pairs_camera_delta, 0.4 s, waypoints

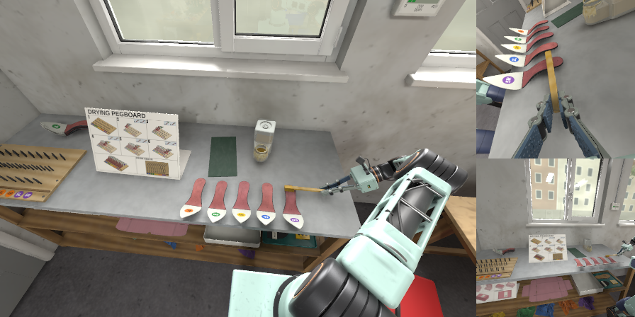R 376 138 838, -83 39 40, 10 -60 79, 13. Base. Head 6 49. Camera 757, 0 -66 -75

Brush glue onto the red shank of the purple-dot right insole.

position x=+12 y=+1 z=-2 rotation rx=+0.0 ry=+0.3 rz=-0.1 grip=-4 | base forward=+0 left=+0 turn_left=+0.0 | head pan=-0.2 tilt=-0.1
